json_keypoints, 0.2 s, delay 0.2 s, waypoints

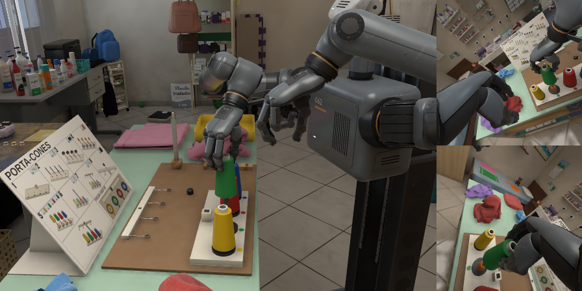R 460 48 222, 3 2 -100, 86 52 4, 35, tips 17 19 123, 26 71 125, 6 70 125, -14 43 57. L 391 218 341, 0 0 -100, -97 24 0, 34, tips 17 -21 124, 26 -72 124, 6 -73 125, -13 -40 66. Camera 749 888 623, -29 -88 -37, -95 32 -3
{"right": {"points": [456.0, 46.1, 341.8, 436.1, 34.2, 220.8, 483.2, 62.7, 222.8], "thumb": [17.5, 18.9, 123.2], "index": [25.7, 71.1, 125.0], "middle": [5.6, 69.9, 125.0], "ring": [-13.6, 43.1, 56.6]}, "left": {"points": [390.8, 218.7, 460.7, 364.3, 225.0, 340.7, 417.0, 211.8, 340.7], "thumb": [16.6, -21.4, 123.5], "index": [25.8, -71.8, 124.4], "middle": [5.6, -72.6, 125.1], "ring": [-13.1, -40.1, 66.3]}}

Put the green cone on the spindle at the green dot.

{"right": {"points": [457.6, 46.6, 304.7, 442.4, 37.8, 184.3, 477.5, 58.7, 185.2], "thumb": [19.7, 39.7, 118.5], "index": [24.8, 60.6, 122.7], "middle": [5.6, 59.5, 121.7], "ring": [-13.5, 43.2, 56.6]}, "left": {"points": [390.7, 217.4, 460.7, 364.2, 224.9, 340.8, 416.8, 211.3, 340.6], "thumb": [16.7, -21.3, 123.5], "index": [26.2, -71.8, 124.4], "middle": [5.6, -72.7, 125.1], "ring": [-13.3, -40.5, 66.0]}}
